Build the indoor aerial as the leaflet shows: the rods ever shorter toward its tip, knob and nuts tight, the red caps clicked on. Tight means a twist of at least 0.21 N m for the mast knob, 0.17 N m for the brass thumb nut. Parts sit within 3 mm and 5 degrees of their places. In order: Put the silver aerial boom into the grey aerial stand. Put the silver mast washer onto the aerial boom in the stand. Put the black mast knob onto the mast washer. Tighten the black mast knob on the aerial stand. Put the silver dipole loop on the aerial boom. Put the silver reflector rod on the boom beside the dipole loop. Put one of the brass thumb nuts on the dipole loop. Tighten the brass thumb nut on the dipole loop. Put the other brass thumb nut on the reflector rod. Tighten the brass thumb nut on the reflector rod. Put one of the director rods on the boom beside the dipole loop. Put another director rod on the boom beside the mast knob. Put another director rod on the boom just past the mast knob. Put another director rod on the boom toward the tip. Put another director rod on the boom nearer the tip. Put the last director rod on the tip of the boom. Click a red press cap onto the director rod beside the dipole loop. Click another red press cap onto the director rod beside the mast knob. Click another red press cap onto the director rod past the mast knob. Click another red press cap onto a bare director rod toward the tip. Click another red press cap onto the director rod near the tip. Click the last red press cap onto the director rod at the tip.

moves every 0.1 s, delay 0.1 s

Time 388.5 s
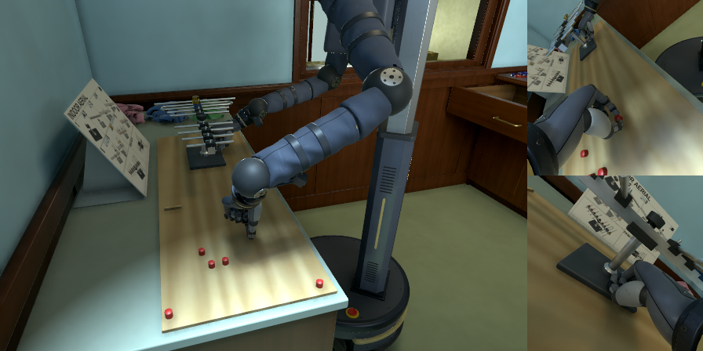C528 R454629536466593489410464475000t534567599i520542563m505540564r490537558l478537554e559574585 L489622414500600500527500404001t515465624i516441626m507456571r490460563l479461557e558543416

L487472534i502512496m500500497r500500497l500500498
L484473541
L483474543m500500497r500499497l500500498e500495497
L483474543
Rt498490508 L483474543t502489496m500500497r500499498l500499498
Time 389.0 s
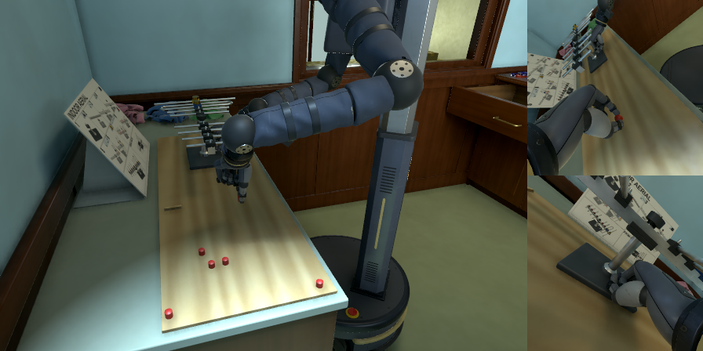C528 R454629536466593489410464475000t534567599i520542563m505540564r490537558l478537554e559573585 L481605436500600499527499404002t515465624i516441625m507456566r490460558l479460553e560540414

L483474544
L483474544m500499497r499499499
L483475543
L482475543r500499499l500499499
L482477545t501491498i501509497r500499499
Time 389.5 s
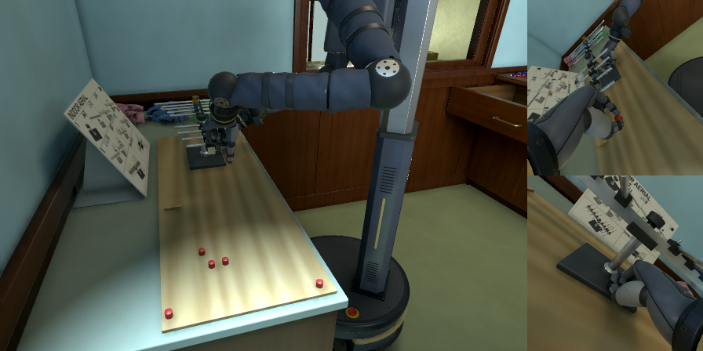C528 R454629536466593489410464475000t534567599i520542563m505540564r490537558l478537554e559573585 L473592457500600499527499404002t516465624i516441625m507455563r490459557l478459552e550541412

L482480546t501493498i501508497
L482482547t501494498i501507498m500500501
L481485548t501492498
L481488549t501491497i501509497r500499500
L481490549t501490497i501510496
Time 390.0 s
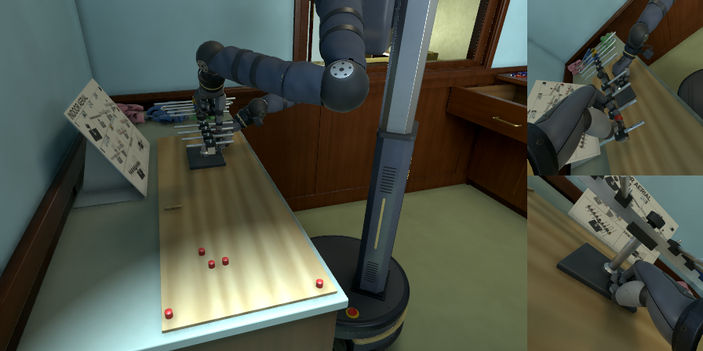C528 R454629536466593489410464475000t534567599i520542563m505540564r490537558l478537554e559573585 L464581483501600499527499404002t516465624i516441626m507455563r490458556l478459551e527541413

L480493549501499501500t501489497i502512496m500500499e457512521
L480496550e460519530
L480499551i502511497e463522537
L480501551e466523543
L480503551
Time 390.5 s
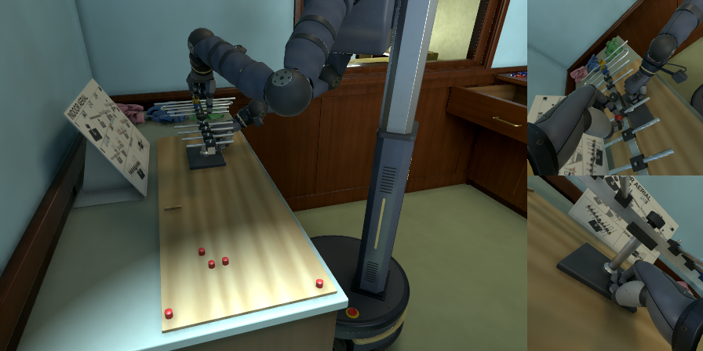C528 R454629536466593489410464475000t534567599i520542563m505540564r490537558l478537554e559574585 L454578511500600499528500404002t516465624i516441626m507455563r490457556l478459551e504550430

L480504551
L480504551
L481504551
L481504549
L482506545
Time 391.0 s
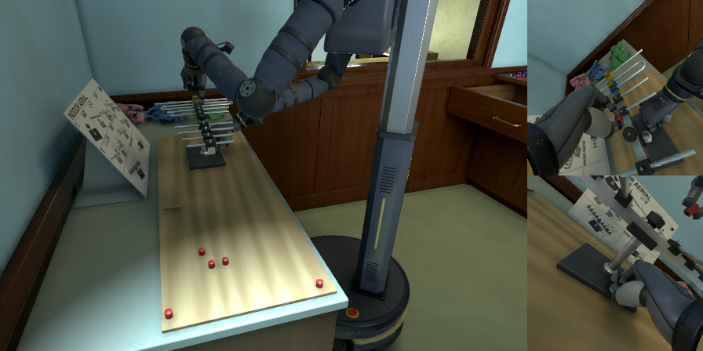C528 R454629536466593489410464475000t534567599i520542563m505540564r490537558l478537554e559574585 L443580541500600500528500404002t516465624i516441626m507455562r490457556l478459551e490557456

L487510533
L492512521
L495508509
L497503502t501493498i501508497
L498502500t500496499i500505498m500500501
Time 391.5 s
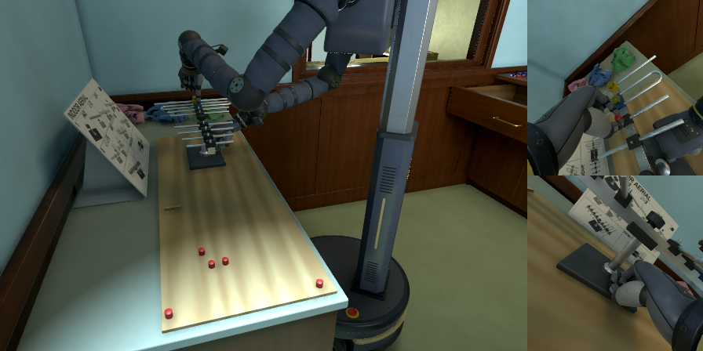C528 R454629536466593488410464475000t534567599i520542563m505540564r490537558l478537554e559574585 L439583552500600500528500404002t516465624i516441626m507455562r490457556l478459551e487558466

Lm500501503r500501501l501500501
Lr500501502l501501502
Lm500501503r500501502
L498502500
L499504501
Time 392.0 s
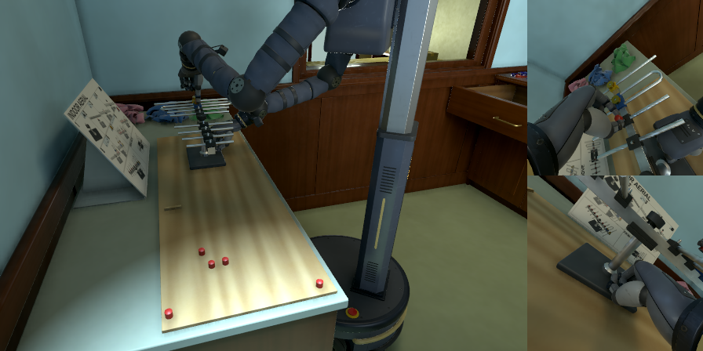C528 R454629536466593488410464475000t534567599i520542563m505540564r490537558l478537554e559574585 L439584552500600500528500404002t516466625i516441625m507456566r490458558l479460553e487558466

L499506501
L499505501
L499504500
L498503500
L498503500
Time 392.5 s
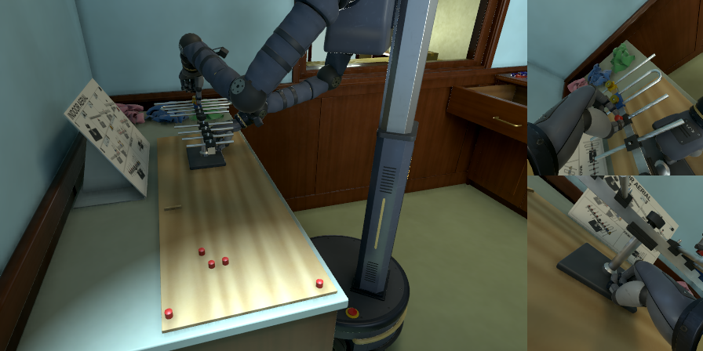C528 R454629536466593488410464475000t534567599i520542563m505540564r490537558l478537554e559574585 L440586552500600500528500404002t516466625i516441625m507456566r490458558l479460553e488558466

L498504500
L498505500
Rt499489508 L498505500
L499505500
hold
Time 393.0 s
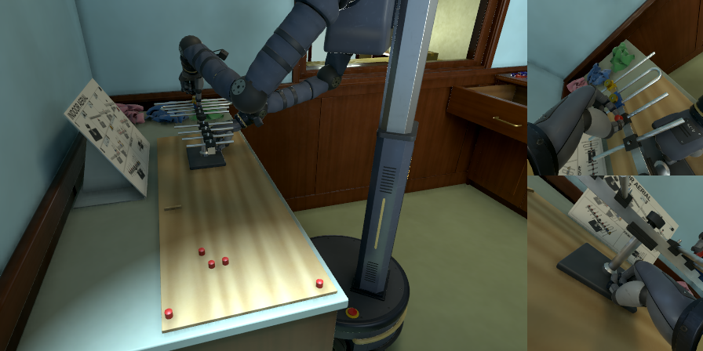C528 R454629536466593488410464475000t534567599i520542563m505540564r490537558l478537554e559574585 L440587552500600500528500404002t516466625i516441625m507456566r490458558l479460553e488559466

hold
hold
L498503500t500492497i501509497
L498506500t501490497i502510497m500499498r500499499l500499499
L498508500i502511497r500499498
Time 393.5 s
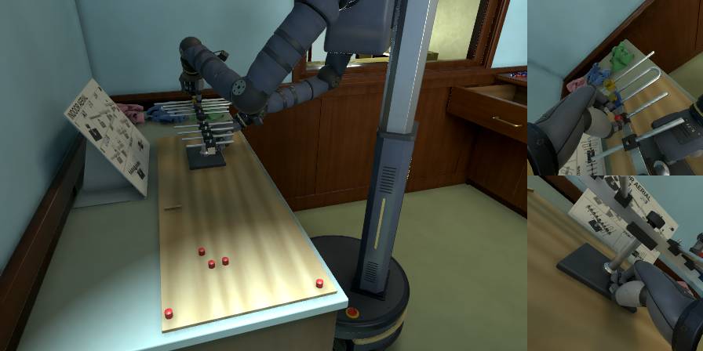C528 R454629536466593488410464475000t534567598i520542563m505540564r490537558l478537554e559574585 L440588552500600500528500404001t516465624i516441625m507456566r490458558l479460553e489559466

L498508500m500499498l500499498
L499509500t501488496i502512496m500500498
L499509500t500485495i502514495
L498507500t501484494i502515494r499499499
L499508499t502482493i503517493
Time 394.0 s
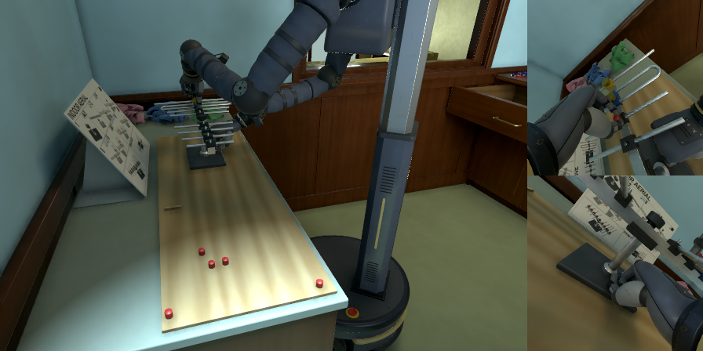C528 R454629536466593489410464475000t534567598i520542563m505540564r490537558l478537554e559574585 L440590552499600501528501404000t516464624i516443625m507455563r490457557l478458551e489559466

L498509499t502480492i503518492
Lt502479492i503519492
hold
hold
Rt498490509 L497502500500500500500
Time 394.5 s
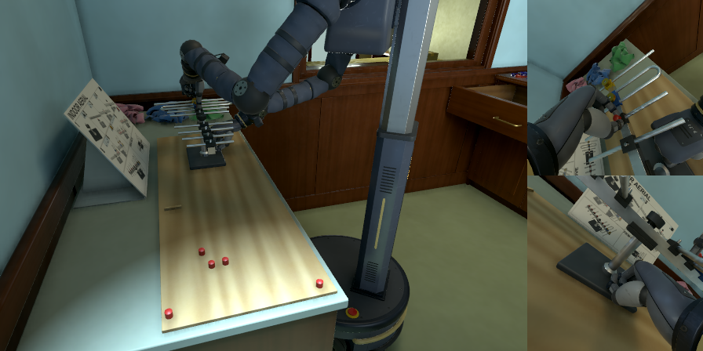C528 R454629536466593489410464475000t534567598i520542563m505540564r490537558l478537554e559574585 L440590552499600501528501404000t515464624i516444625m507455563r490457556l478458551e489559466

hold
hold
hold
L498501500
hold
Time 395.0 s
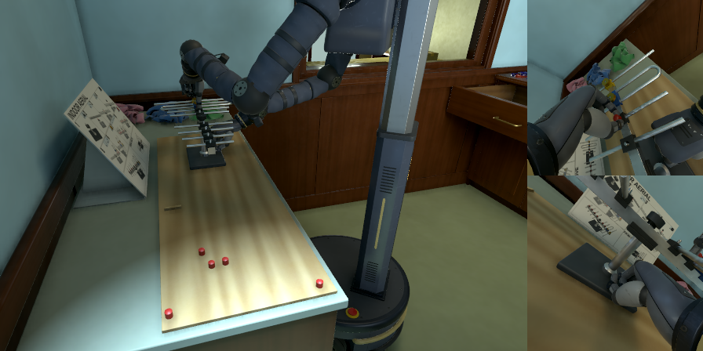C528 R454629536466593489410464475000t534567599i520542563m505540564r490537558l478537554e559574585 L440589552499600501528501404000t515465624i516443625m507455563r490457556l478458551e489559466

hold
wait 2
L498506500499500499500t502487496i502511496
L498509499t500499500i500501500
Rt499489508 L499509499t500501500i500498500
L499508499t500503500i500497500
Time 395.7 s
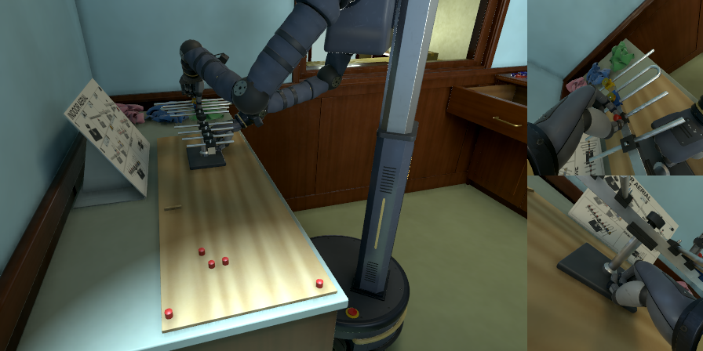C528 R454629536466593489410464475000t534568599i520542563m505540564r490537558l478537554e559573585 L440590552499600501528501404002t515465624i516442625m507455563r490457556l478458551e489559466

L498502499t500504500i500497500
L498495499t500509500i499493500m500500502r500501502l500501501
L498489500t500508500i499492500m500500504r500502503l501502503
L499486500t500505500i499495500m500501504r500502507l501502505
L499492500m499501507r500500504l500501503
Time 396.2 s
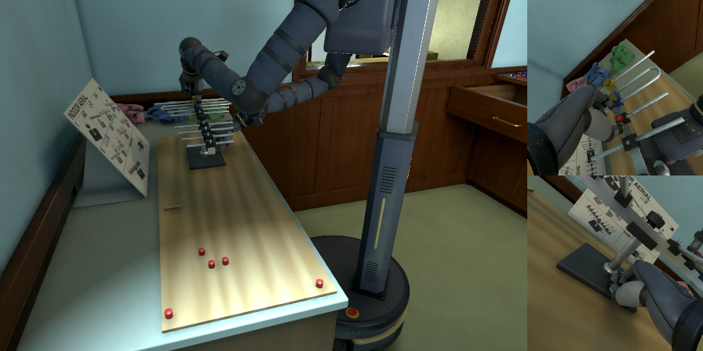C528 R454629536466593488410464475000t534567599i520542563m505540564r490537558l478537554e559574585 L440586552499600500528500404014t515473624i515433625m507456566r490458558l478460553e488558466

L498498501m499501507r500500503l500500502
Lm500500502r500500502l500500502
Lt500499500m500500502
L499501499t500496500i500504500m500499502r500501504l501500503
Rt498489509 L499500496500500499500i500505500r500501503
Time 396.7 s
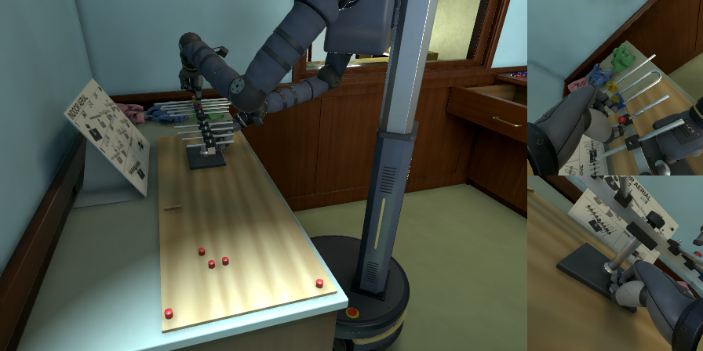C528 R454629536466593488410464475000t534567599i520542563m505540564r490537558l478537554e559574585 L440585552500600500528500404014t515474624i515432625m506457572r490459564l478461557e488558466

L499500494t500496500i500505500
L499501496t499497500i500505500m500500501
L499503499t500497500i501505500
L499504501t500497500i501505500
L499504501t500497500i500504500
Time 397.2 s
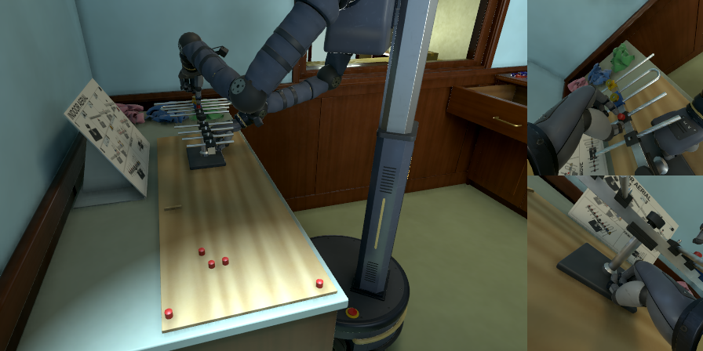C528 R454629536466593488410464475000t534567599i520542563m505540564r490537558l478537554e559574585 L440585550500600500528500404004t515468624i516441626m506456574r490460566l479461559e488558464

Lt500497500i500503500
L498502500t500497500
Lt500496500
Lt500498500i501504499r500500499
Lt500496498i501508497m500500498r500500498l500500499
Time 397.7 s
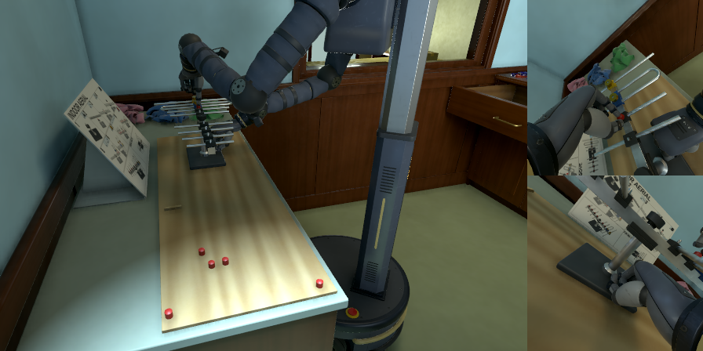C528 R454629536466593488410464475000t534567599i520542563m505540564r490537558l478537554e559574585 L440585550500600500528500404000t515463624i516444626m506456574r490460566l479461559e488558464

L498505500m500500497r500500497l500500498
L499508499t500500501i500499500m500500501r500500501l500500501
L499508499m500500502
L498509499i499493502
L498510500i499492503
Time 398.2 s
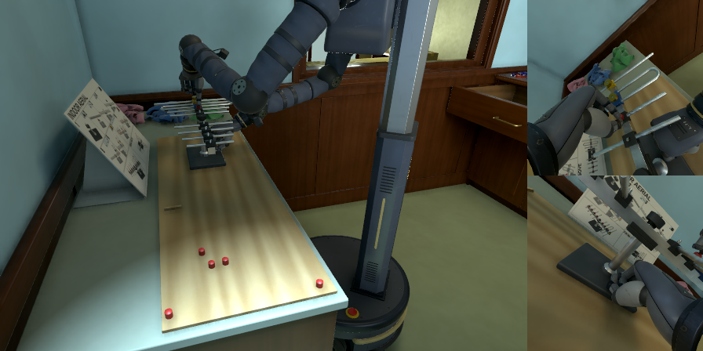C528 R454629536466593489410464475000t534567599i520542563m505540564r490537558l478537554e559573585 L440586550500600501528501404000t515463625i517449623m506456574r490460566l478461560e489558464

L498511499i498491503
L498512499i498490504
R502516504t499489508 Li498489504
Li498488504
Li498486503
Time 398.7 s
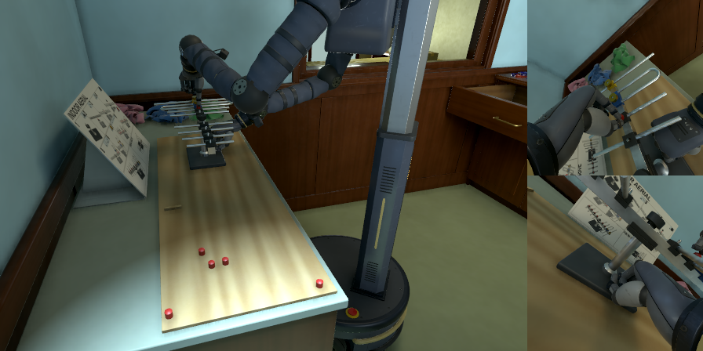C528 R454629536466593489410464475000t534567599i520542563m505540564r490537558l478537554e559573585 L440586551500600502528502404000t515463625i517450625m506456574r490460566l478461560e489558464

Li497485503
Li497484503
L497502501500500499500t500502499i497480503
L497502500499500499500t500510500i496470502
L498503500498500499500t500510500i497476500
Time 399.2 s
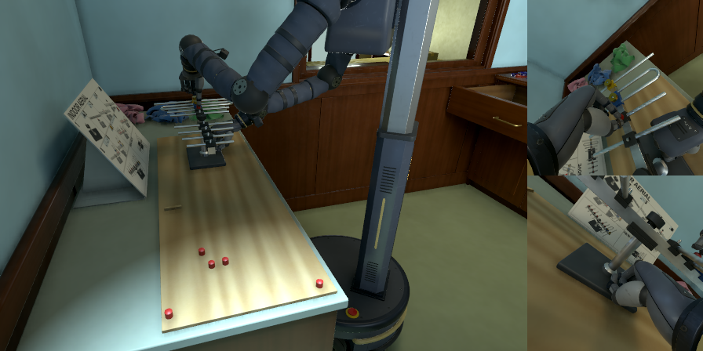C528 R454629536466593488410464475000t534567599i520542563m505540564r490537558l478537554e559574585 L440586550500600501528501404007t515466624i514431627m506456575r490460566l478461560e488558464

L499497499i500499499
L499492499i501510499
R503515504 L498494500
Li501506500
Rt499490509
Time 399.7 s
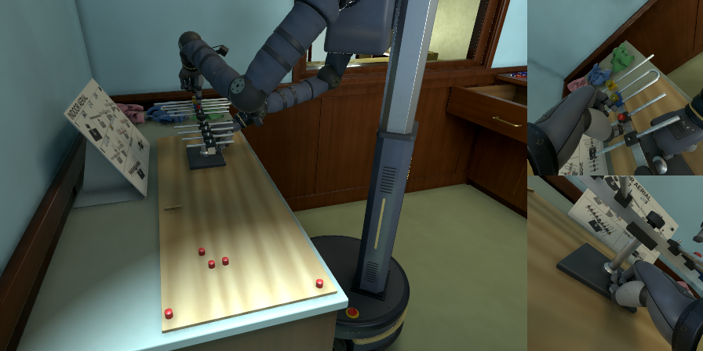C528 R454629536466593488410464475000t534567599i520542563m505540564r490537558l478537554e559574585 L440584550501600500528500404014t515473625i515432626m506456574r490460566l478461560e487558465

Li500502500
L498500499t500501500i500500499
L499491495
Rt498490508 L500484488i500499500
L502488472500498500500
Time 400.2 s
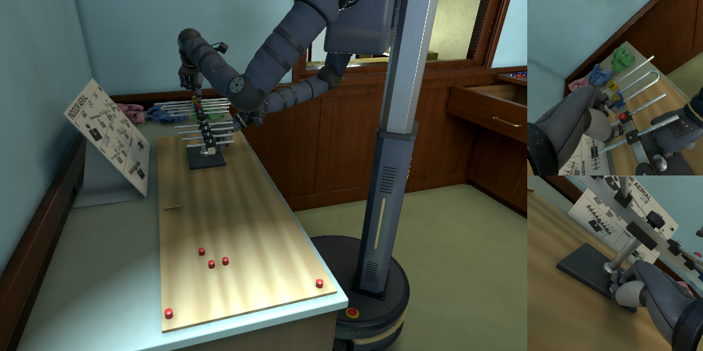C528 R454629536466593488410464475000t534567599i520542563m505540564r490537558l478537554e559574585 L441580548500600500528500404014t515474625i515433625m506456574r490460566l478461560e487556462

L504496456500497500500
L506500448500497500500
L507501447500497499500
L506502447500497499500
L506502447500497499500
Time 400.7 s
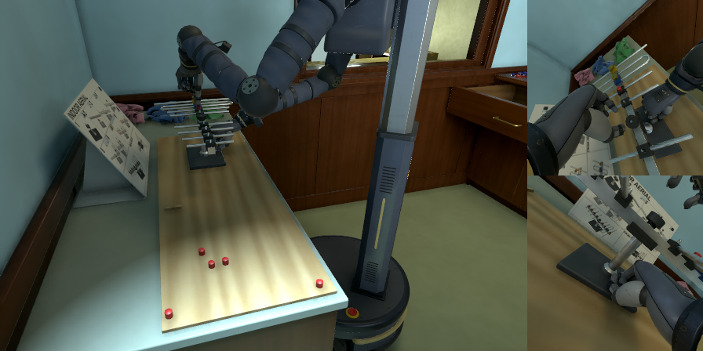C528 R454629536466593488410464474000t534567599i520542563m505540564r490537558l478537554e559574585 L445578520500600500534500406015t515474625i515433626m506456574r490460566l478461560e497552438

L506502447500497500500e528483458
L506502447499497500500e530481461
L506504447499497499500e531479464
L505506448500496499500e533480469
L506509448500496499500e535485476
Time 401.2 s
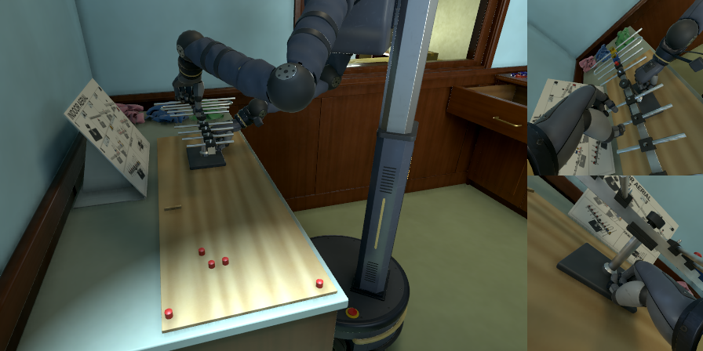C528 R454629536466593488410464474000t534567599i520542563m505540564r490537558l478537554e559574585 L449580488500600501541501409015t515474625i515433626m506456574r490460566l478461560e515541416

L506511448499497499500e536491483
L506514449499497500500
L506516449499497500500
L506517449499497499500
L505519450499496499500
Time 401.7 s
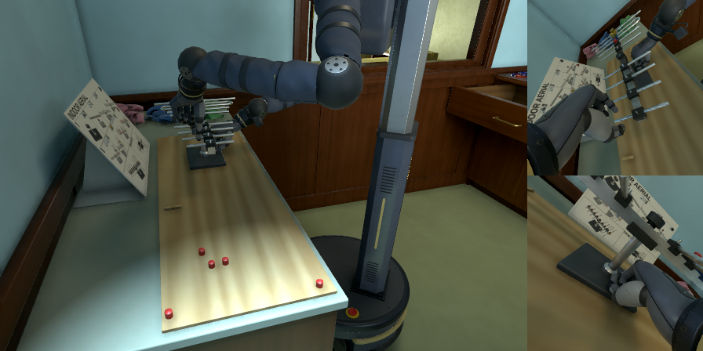C528 R454629536466593488410464475000t534567599i520542563m505540564r490537558l478537554e559573585 L453586462500600500545501411015t515474625i515433626m506456574r490460566l478461560e535539411

L505521450500496499500
L506522451500497499500
L506523452499497500500
L505524452499497500500
L505524452499497499500
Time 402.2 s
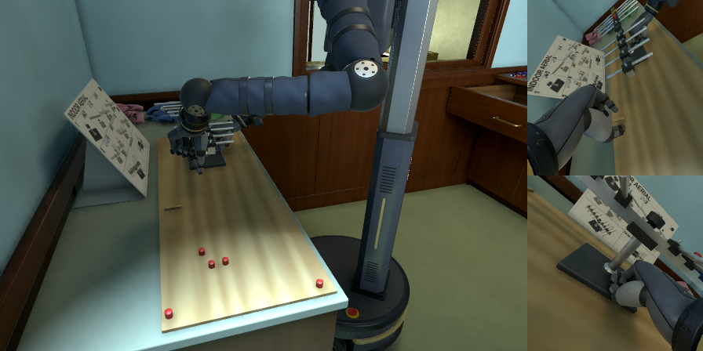C528 R454629536466593488410464474000t534567599i520542563m505540564r490537558l478537554e559574585 L457598434499600501551501414015t515474625i515433626m506456574r490460566l478461560e544541412

L505524453499496499500
L505525453500496500500
L505524453500497500500
L505524454499497500500
L505524458499497500500
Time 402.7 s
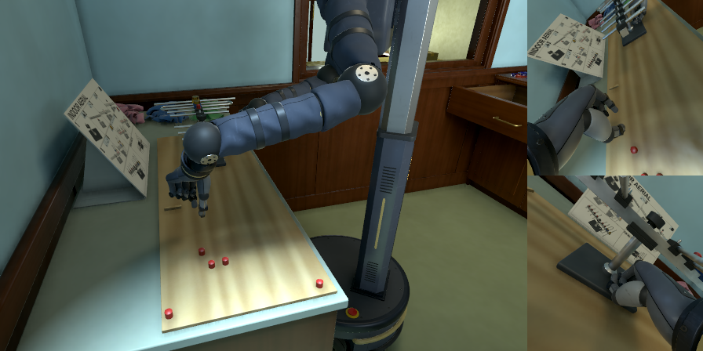C528 R454629536466593488410464475000t534567599i520542563m505540564r490537558l478537554e559574585 L462612406499600501557501418015t515474625i515433626m506456574r490460566l478461560e542543413

L503522470
L501518482
L500511492
hold
hold
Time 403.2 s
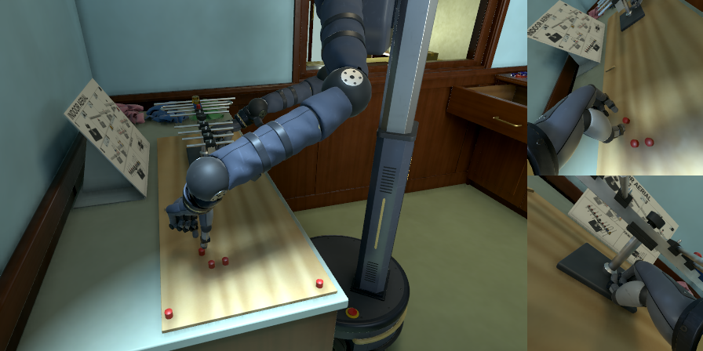C528 R454629536466593488410464475000t534567599i520542563m505540564r490537558l478537554e559574585 L463618398499600500558501418015t515474625i515433626m506456574r490460566l478461560e537545414

Rt499489508
L498502501
L499509501500499499500
L499516501499498499500
L499517501
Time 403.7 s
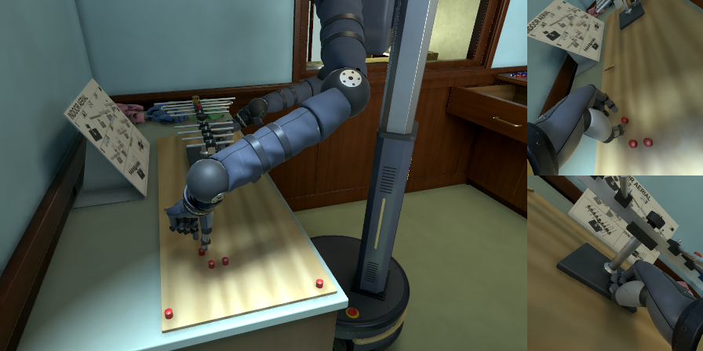C528 R454629536466593488410464475000t534567599i520542563m505540564r490537558l478537554e559574585 L463622399500600500559500419015t515474625i515433626m506456574r490460566l478461560e536546415

L499515501t500495500i500505500
L499509501t500494500
L498503500i500506500
Lt500495500i501506500
L499501500t500495500i501506500
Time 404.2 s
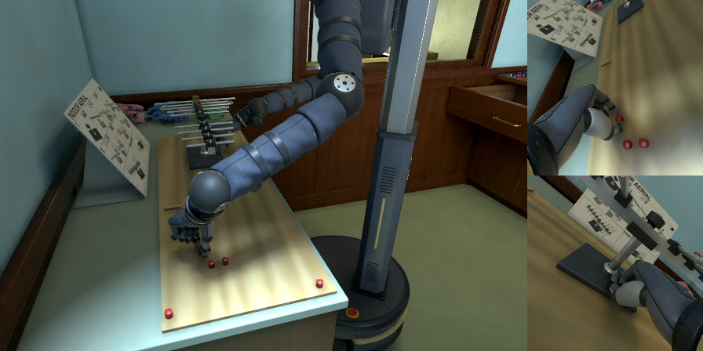C528 R454629536466593488410464475000t534567599i520542563m505540564r490537558l478537554e559574585 L463626399500600499559499419005t515468625i515439626m506456574r490460566l478461560e534547416

Lt500495500i501506500
Rt499490509 Lt500497499i500504499r500500499
Lt501493497i501508497m500500498r500500498l501500498
Lt501489496i502512495m500500497r500500497
L499499501t501488496m500500497r500500497l501500497
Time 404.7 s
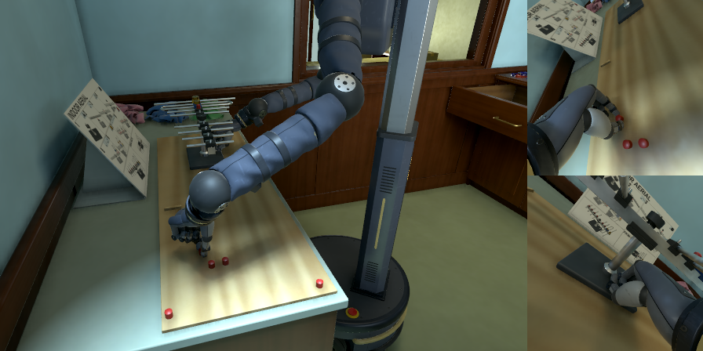C528 R454629536466593489410464475000t534567599i520542563m505540564r490537558l478537554e559574585 L463626399500600499559499419002t515466624i516442626m506456573r490460565l479461558e534547416

L498490503t501487496i502511496m500500497r500500497
Rt498491507 L496480507m500500497r500500497l501500498
L492475519m500500497r500500497l500500498e515491493
L488474533m500500497r500500497l500500498
L486475541
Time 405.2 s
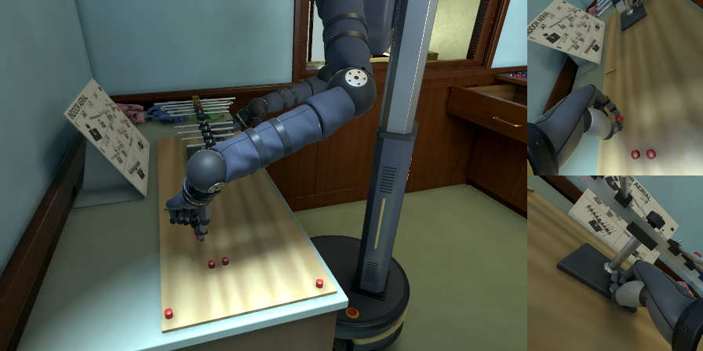C528 R454629536466593489410464474000t534568599i520542563m505540564r490537558l478537554e559573585 L461615407500600499559499419002t514466624i516442625m507456568r490460560l479460555e541544414

L486476543t502488496m500500497r500499497l500499498
L485476544
L485476544m500500497r500499498l500499498
L484476544
L485477544
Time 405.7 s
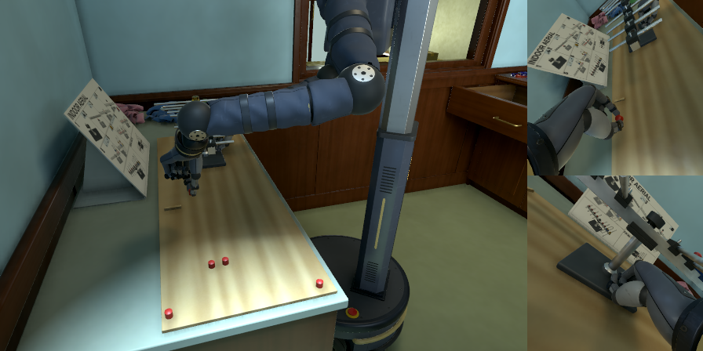C528 R454629536466593489410464475000t534568599i520542563m505540564r490537558l478537554e559573585 L452600434500600499559499419002t515466624i516442625m507456564r490459557l478459552e542542413

L485477544501500500500t503488497m500499498r500499499l500499499
Rt499490507 L486478544
L487480545e482495497
L488481547r499499499
L489484548
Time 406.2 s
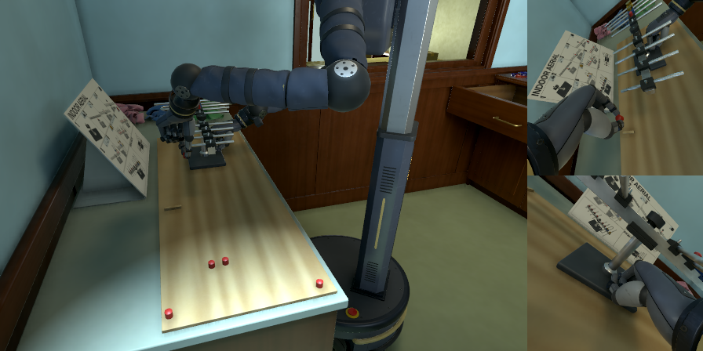C528 R454629536466593489410464475000t534568598i520542563m505540564r490537558l478537554e559574585 L446588459500600499559499419003t516466624i516442625m507455563r490458556l478458551e533540411

L490486549
L492488550
L493491550
Rt498491508 L494493551
L495494551e473514520
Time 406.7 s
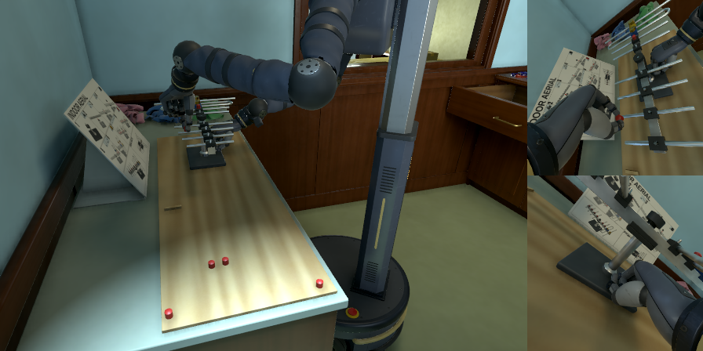C528 R454629536466593489410464475000t534568598i520542563m505540564r490537558l478537554e559574585 L443582484500600499559499419003t516466624i516442625m507455563r489458556l478458551e517541416

L497497551e475520526
L497499552e476522531
L498500552e478522535
L499500552
L499501552
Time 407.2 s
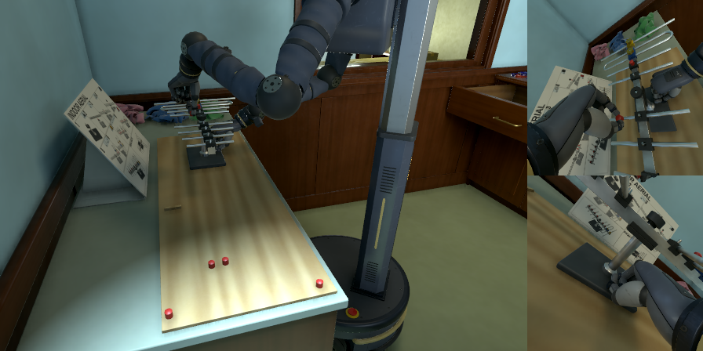C528 R454629536466593489410464474000t534568598i520542563m505540564r490537558l478537554e559573585 L442581513500600500559499419003t516466624i516442625m507455563r489458556l478458551e503553433

L498501552
L498502550
L499503546
L499507534
L499509521
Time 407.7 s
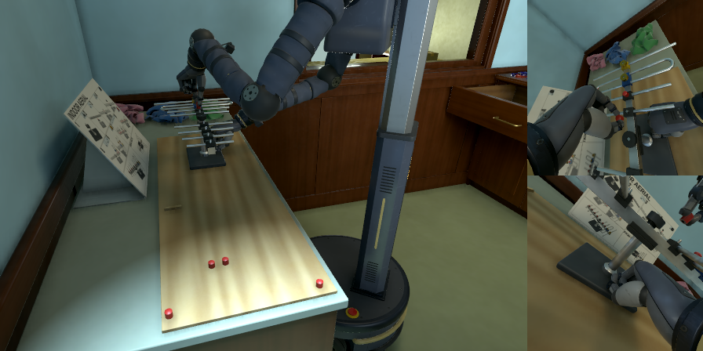C528 R454629536466593488410464475000t534568598i520542563m505540564r490537558l478537554e559573585 L442582538500600499559499419003t516466624i516442625m507455563r489458556l478458551e495560454

L499507510
hold
hold
hold
L497502500
L496505499501500500500
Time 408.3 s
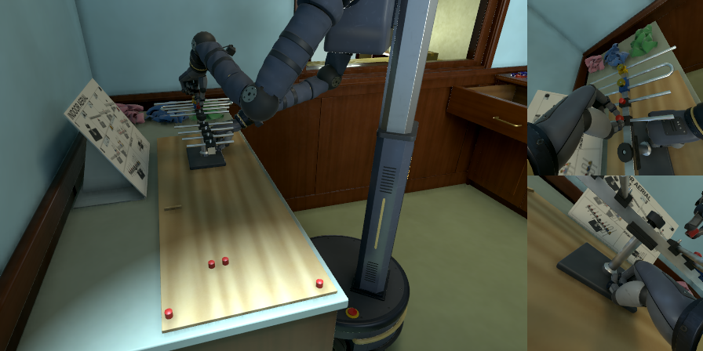C528 R454629536466593488410464475000t534568598i520542563m505540564r490537558l478537554e559573585 L442584541500600500559500419003t516466624i516442625m507455563r489458556l478458551e495561456

L497506499
L498505499
L498503500
L498503501
L498504501
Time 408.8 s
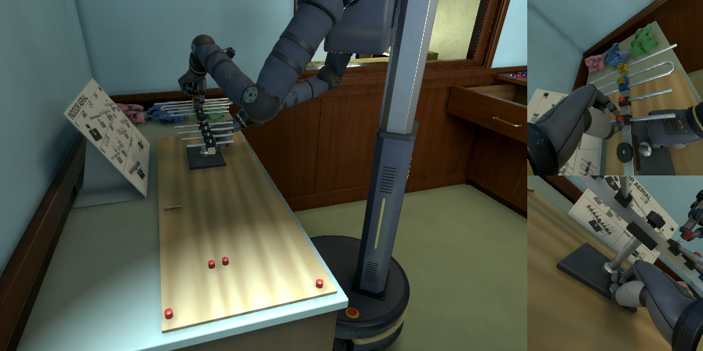C528 R454629536466593488410464475000t534568598i520542563m505540564r490537558l478537554e559573585 L442585540500600501559501419003t516466624i516442625m507455563r489458556l478458551e496561456

L498504500
L498504500
L498506500
L499506500
hold
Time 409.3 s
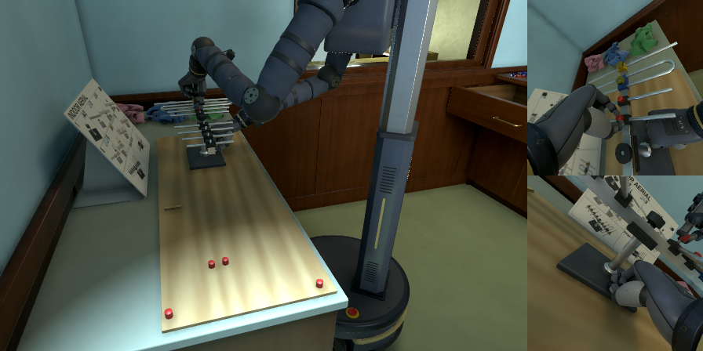C528 R454629536466593489410464475000t534568598i520542563m505540564r490537558l478537554e559573585 L442588540500600501559501419003t516466624i516442625m507455563r489458556l478458551e497561456

hold
hold
L498502500t502482494i503516494m500500501r500499500
L498505500t503477491i504521491
L498507501
